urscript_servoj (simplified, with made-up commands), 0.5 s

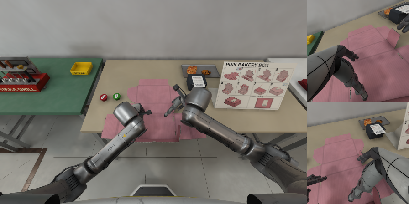R joints 23 33 -46 127 20 -89 110, 536 -91 159, 2 59 -81, 80 -50 -34, 104, tips 9 -10 133, 26 113 135, 7 113 135, -11 44 71. L joints 12 15 -43 118 -1 -88 65, 510 57 89, -7 -27 -96, -98 -17 11, 104, tips 9 11 133, 26 -111 135, 7 -113 136, -11 -44 72. Torso joints 819. Base. Head 0 52. Camera 129 -1 730, 61 0 -79, 0 -100 0
right: servoj([0.3950, 0.5840, -0.7984, 2.2222, 0.3412, -1.5611, 1.9256])
right: rq_move(0)
right: set_thumb([0.009, -0.010, 0.133])
right: set_index([0.026, 0.113, 0.135])
right: set_middle([0.007, 0.113, 0.135])
right: set_ring([-0.011, 0.044, 0.071])
left: servoj([0.2035, 0.2540, -0.7459, 2.0511, -0.0227, -1.5422, 1.1267])
left: rq_move(0)
left: set_thumb([0.009, 0.011, 0.133])
left: set_index([0.026, -0.111, 0.135])
left: set_middle([0.007, -0.113, 0.136])
left: set_ring([-0.011, -0.044, 0.072])
set_torso([0.819])
set_base([0.000, 0.000, 0.0000])
set_head([-0.0005, 0.9058])

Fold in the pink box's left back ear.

right: servoj([0.4850, 0.5829, -0.9886, 2.1834, 0.2351, -1.5711, 1.7394])
right: rq_move(1)
right: set_middle([0.007, 0.112, 0.135])
left: servoj([0.1378, 0.2420, -0.4838, 2.1412, 0.1815, -1.5599, 1.2221])
left: set_index([0.025, -0.112, 0.135])
left: set_middle([0.007, -0.112, 0.136])
left: set_ring([-0.010, -0.043, 0.072])
